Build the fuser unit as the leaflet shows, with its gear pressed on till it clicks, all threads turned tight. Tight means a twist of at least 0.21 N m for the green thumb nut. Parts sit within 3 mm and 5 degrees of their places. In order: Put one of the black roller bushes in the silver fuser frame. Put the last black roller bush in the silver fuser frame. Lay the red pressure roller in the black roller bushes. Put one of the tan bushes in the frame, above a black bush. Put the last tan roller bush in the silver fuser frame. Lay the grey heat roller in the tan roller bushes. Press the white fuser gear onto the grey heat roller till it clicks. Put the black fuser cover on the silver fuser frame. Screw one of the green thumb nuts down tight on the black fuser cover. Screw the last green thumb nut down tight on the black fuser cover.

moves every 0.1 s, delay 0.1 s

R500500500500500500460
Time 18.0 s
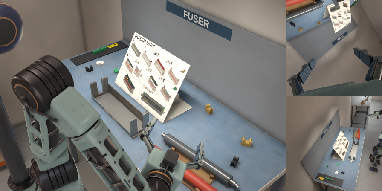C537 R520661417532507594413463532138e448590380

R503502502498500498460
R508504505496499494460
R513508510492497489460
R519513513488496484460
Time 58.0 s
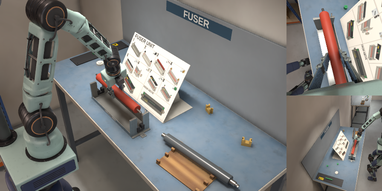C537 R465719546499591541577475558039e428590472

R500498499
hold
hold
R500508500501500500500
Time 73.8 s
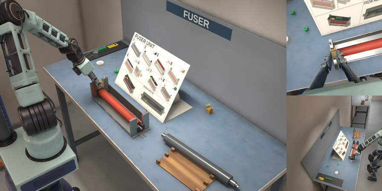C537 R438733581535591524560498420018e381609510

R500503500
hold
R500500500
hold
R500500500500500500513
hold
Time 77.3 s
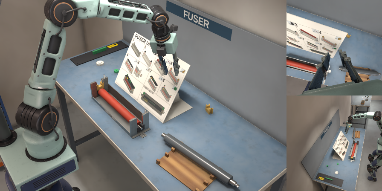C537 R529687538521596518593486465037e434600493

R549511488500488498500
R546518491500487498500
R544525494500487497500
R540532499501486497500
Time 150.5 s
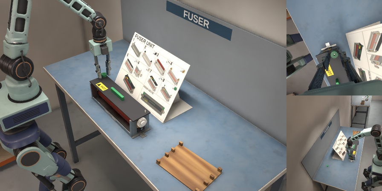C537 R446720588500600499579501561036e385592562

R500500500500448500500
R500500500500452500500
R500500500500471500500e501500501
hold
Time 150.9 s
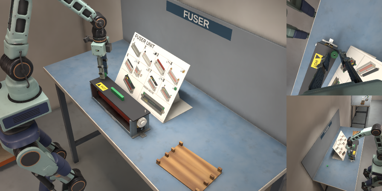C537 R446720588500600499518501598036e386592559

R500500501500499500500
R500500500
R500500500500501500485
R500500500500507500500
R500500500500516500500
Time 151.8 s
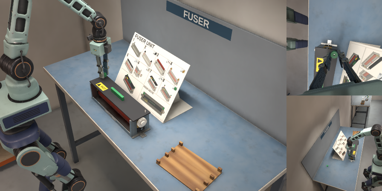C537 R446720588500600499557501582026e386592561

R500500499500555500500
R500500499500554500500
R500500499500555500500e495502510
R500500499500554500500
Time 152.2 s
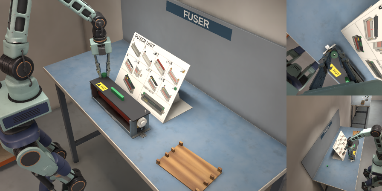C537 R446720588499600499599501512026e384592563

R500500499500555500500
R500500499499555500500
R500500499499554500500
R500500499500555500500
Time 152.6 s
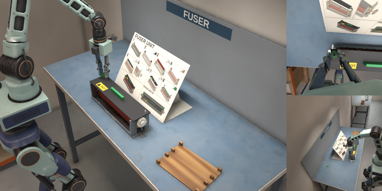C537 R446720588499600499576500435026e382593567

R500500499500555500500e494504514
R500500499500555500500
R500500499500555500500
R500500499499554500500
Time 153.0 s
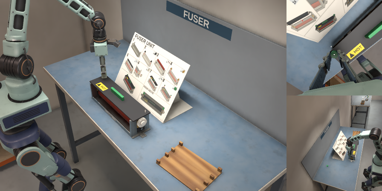C537 R446720588499600499503499400026e380594573

R500501499499554500500
R500501499499555500500e491508521
R500501499499555500500
R500501499499555500500
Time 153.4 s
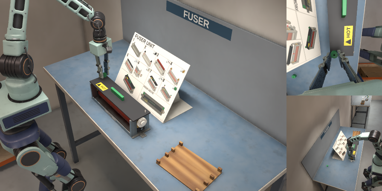C537 R446720588499600499428499431026e377597579

R500501499499555500500e490513525
R500501499499555500500
R500501499499555501500
R500501499499554501500e491519528
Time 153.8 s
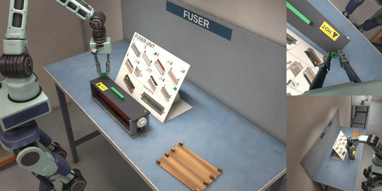C537 R446720588500600499400500507026e373602589

R500501499499554500500
R500501499499555500500
R500501499499555500500
R500501499499551500510e493524525
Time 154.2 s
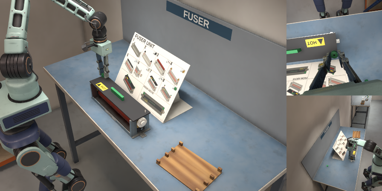C537 R446720587499600500438500579026e369610600

R500501499499532500509
hold
hold
hold
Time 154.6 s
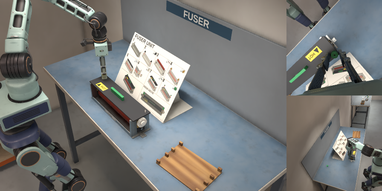C537 R446720587499600499483501599035e368616607

R499500500500500500500
hold
R500500500
hold
R500500500500496500500
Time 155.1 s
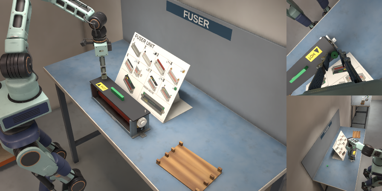C537 R446720587499600499483501599035e367616607

R500500500500478500500
R500500500500458500500
R500500500500450500500
R500499500500448500500
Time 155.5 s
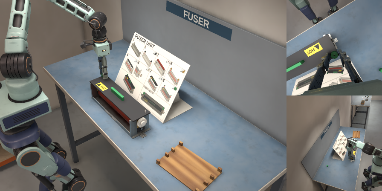C537 R446720587499600499452501588035e369612603

R500499500500449501500
R500500500500448500500e509484479
R501500500501449500500
R500500500500448500500
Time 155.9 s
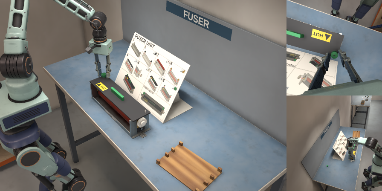C537 R446720587499600499404499527035e372604592

R500500500500449500500
R499500501501449500500
R500500500501448500500
R500500499500449500500
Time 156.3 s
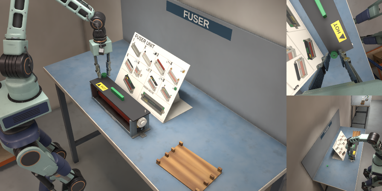C537 R446720588499600499414499450035e376598582

R500500500500449500500
R500499501500449500500e506496488
R500499500500448500500
R500500500500448500500
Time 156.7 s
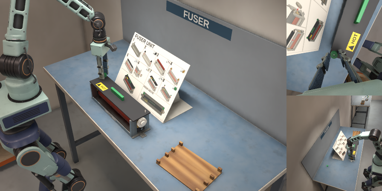C537 R446720587499600499475499403035e379595575

R500500499500449501500
R500500500500448501500
R500500501500448500500
R500500500501448500500
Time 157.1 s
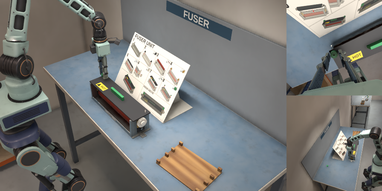C537 R446720587499600499551500414036e382594569

R500500500501448500500
R500500500500449500500e502500494
R500500500500448500500
R500500500500448500500
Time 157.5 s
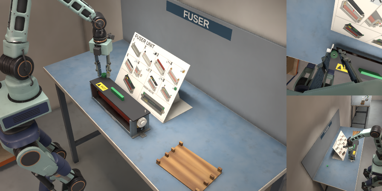C537 R446720587499600499597501477035e384593565

R501500499500449500500
R500500500500448500500
R500500501500448500500
R500500500500448500500
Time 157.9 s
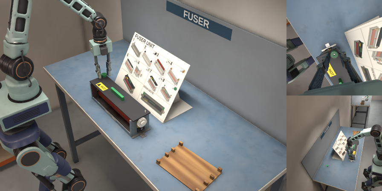C537 R446720588499600499585501552035e385593562

R500500500501448500500
R500500500501451500500
R500500500500470500500
R500500500500489500500
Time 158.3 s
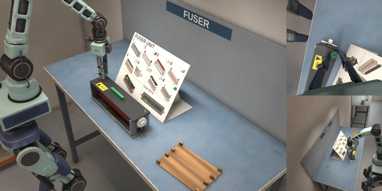C537 R446720588499600499524501597035e387592559

hold
hold
R500500500500507500485
R500500500500517500500e498500506
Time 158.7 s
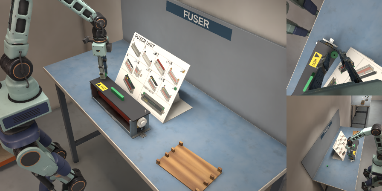C537 R446720588499600499515501599035e387592559

R500500500500533500500
R500500500499547500500
R500500500499553500500
R500500500500554500500
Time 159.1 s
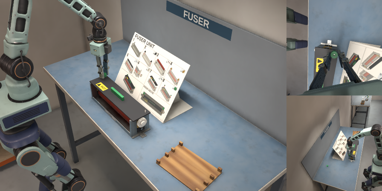C537 R446720588499600499558501582027e386592561

R500500500500555500500
R500500500500552500500
R500500500500540500500
R500500500500526500500
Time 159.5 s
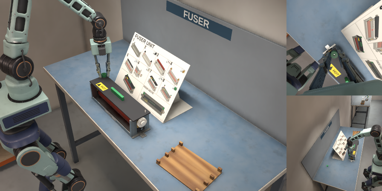C537 R446720588499600499599501514027e385592564

R500500500500519500500
R500500500500518500500
R500500500500518500500e497502506
R500500500500520500500
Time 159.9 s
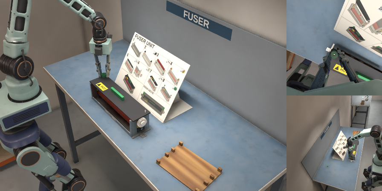C537 R446720588499600499598500479027e384593565

R500500500500533500500
R500500500500547500500
R500500500500553500500
R500500500500554500500
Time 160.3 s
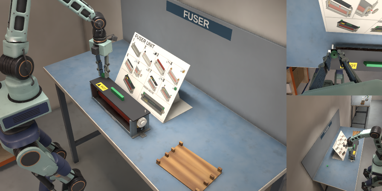C537 R446720588499600499576500435027e382593568

R500500500500554500500e494504513
R500500499500555500500
R500500499499554500500
R500500499499555500500
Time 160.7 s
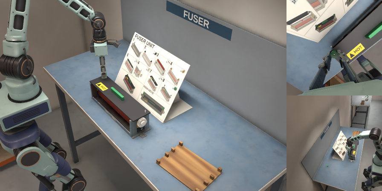C537 R446720588499600499503499400027e380595572

R500500499499555500500e493506518
R500500499500554500500
R500500499499555500500
R500500499499555500500e490512524
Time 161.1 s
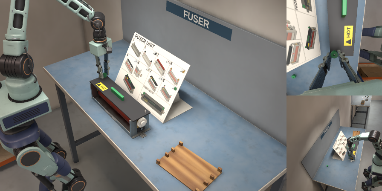C537 R446720588499600500428499431026e377597579

R500500499499555500500
R500500499499554500500
R500500499499554500500
R500500499499555500500
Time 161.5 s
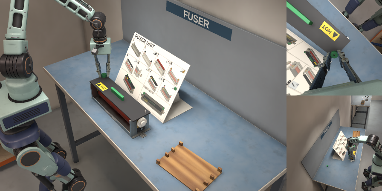C537 R446720588499600499400499507026e373602589

R500500499499554500500e491521528
R500500499499554500500
R499501499499553500500
R499501499499550500510
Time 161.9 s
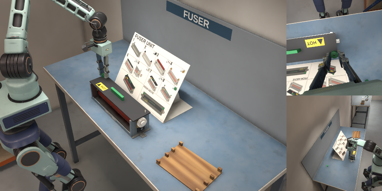C537 R446720588499600500439500579026e370610600

R499500499499532500508
hold
hold
hold
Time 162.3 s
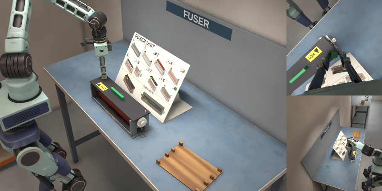C537 R446720587499600499483501599035e368616606

hold
R500501500500477500500
R500501500500454500500
R500500500500446500500e507480478
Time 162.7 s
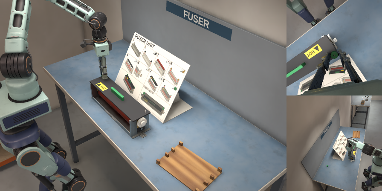C537 R446721587499600499459501591035e368614605

R500499500500446500500
R500499500500445500500
R500500500500445501500
R500500500500446501500
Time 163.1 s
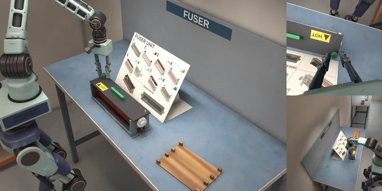C537 R446721587499600499405500531035e371605594

R500500500501446500500
R500499500501445500500e508488478
R500499500500446500500
R500500500500446500500
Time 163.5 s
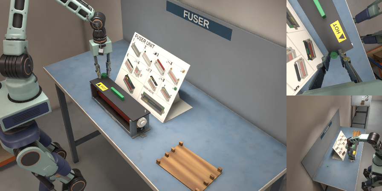C537 R446721587499600499413499450035e375599584

R501500500501446500500
R500500500500446500500
R500500500500446500500
R500500500500445501500
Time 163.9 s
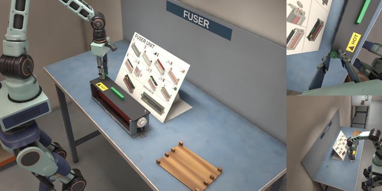C537 R446721588500600499478499402035e379595575

R500500500500449501500
R500500500500469500500
hold
hold
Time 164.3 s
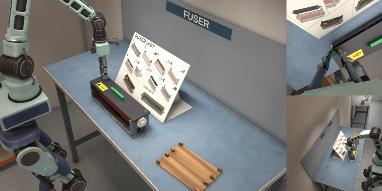C537 R446721587499600499536499407035e382594570

hold
R500500500500507500484e498501505
R500500500500515500500
R500500501500529500500
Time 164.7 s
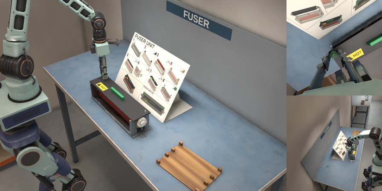C537 R446721587499600499530499404032e381594571

R501500499500541500500
R501500499500546500500
R501500499500547500500e493505514
R500500499499547500500
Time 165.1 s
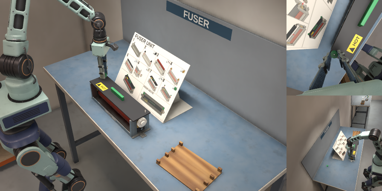C537 R446721588499600499469499405027e380595574

R500500499499547500500
R500500499499547500500
R500500499499547500500
R500500499499547500500e491510521
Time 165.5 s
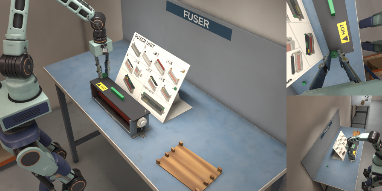C537 R446721588499600500414499449026e377598581

R500500499499546500500
R500500499499537500500
R500500499499526500500
R500500499499517500500
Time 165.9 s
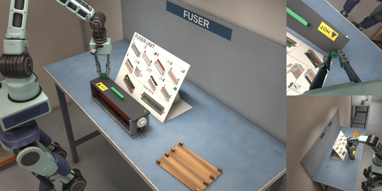C537 R446721588499600500400499508026e374601588

R500500498499511500500
hold
hold
R500500499499510500500
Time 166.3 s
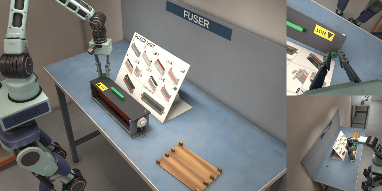C537 R446721588499600499402499521026e373603591

R500500499500518500500
R500500499500513500500
hold
R500500499499502500500
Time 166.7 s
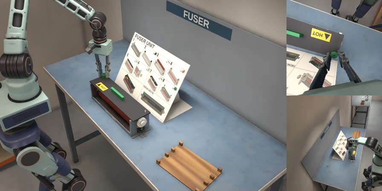C537 R446721588499600499407500537027e372604593

hold
hold
R500500499500501500510
hold
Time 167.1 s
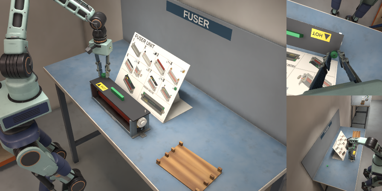C537 R446721588499600499407500537027e372604593

R500500499
hold
hold
hold
R500489500500499500508
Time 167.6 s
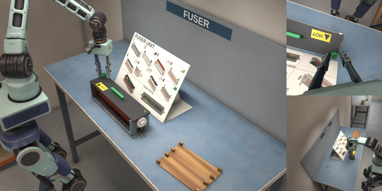C537 R446721587499600499408500538037e372604593

R500477501500496500500
R502474507500487500500e492493490
R504478513500479500500
R506482519500474501500
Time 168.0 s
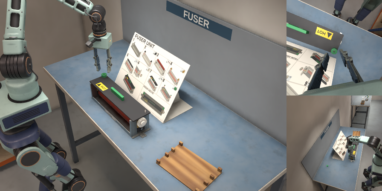C537 R447712589500600499403500525045e369602590

R507485522500472501500
R508489524500471500500
R508492524500471500500
R508494523500472500500
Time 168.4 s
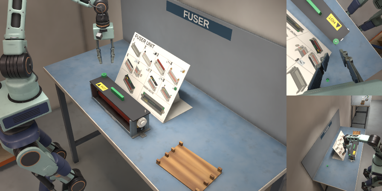C537 R450706599499600498402499482045e371600587

R508495524501471500500
R507496524501471500500
R507497523501472500500
R507498524501472500500
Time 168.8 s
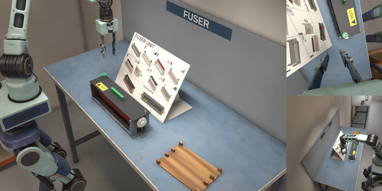C537 R454704610499600498419498441045e375601587

R508498523500471500500e509507508
R508499523500471500500
R507500524501471500500
R508499523501471500500
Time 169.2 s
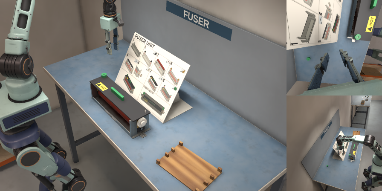C537 R457703620499600498452498412045e380604591

R508500522501471500500
R507501523501471500500
R507501522500472500500
R507502522500472500500
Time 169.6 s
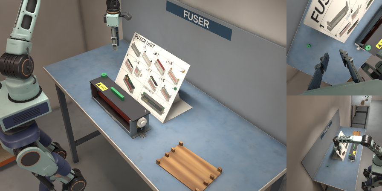C537 R461703630499600499495499400045e385607593

R507503523501471500500
R507503523501471500500
R508503522501472499500
R507504523501472500500e511514510
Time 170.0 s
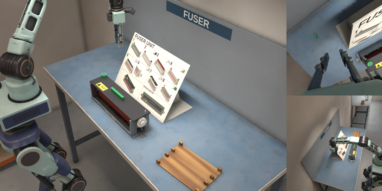C537 R464704640499600498538499408045e392612596

R507505523500471500500
R508507523500471500500
R507507522501471500500
R508508522501471500500
